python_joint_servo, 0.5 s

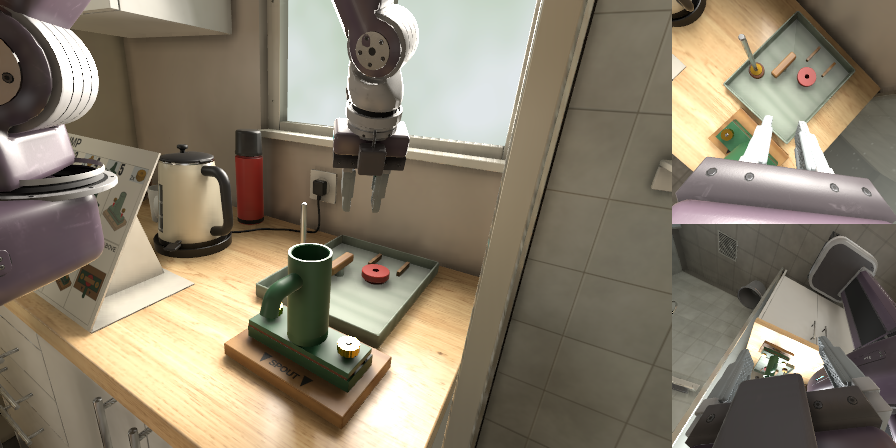R joints 4 -7 20 119 33 53 28, 342 -111 324, 3 43 -90, -80 -53 -28, 94. L joints 45 28 0 121 -43 34 -64, 262 509 222, -21 33 -92, 83 55 1, 33. Torso joints 866. Base. Camera 493 44 375, -47 81 -35, 85 52 6
right.servo_j([0.075, -0.117, 0.357, 2.073, 0.580, 0.920, 0.482])
right.gripper.move(0.094)
left.servo_j([0.781, 0.487, 0.005, 2.107, -0.754, 0.592, -1.120])
left.gripper.move(0.033)
torso.move(0.866)
base.move(0.000, 0.000, 0.000)

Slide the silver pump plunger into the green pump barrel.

right.servo_j([0.074, -0.116, 0.357, 2.073, 0.579, 0.919, 0.483])
left.servo_j([1.116, 0.370, 0.097, 2.229, -1.126, 0.429, -1.069])
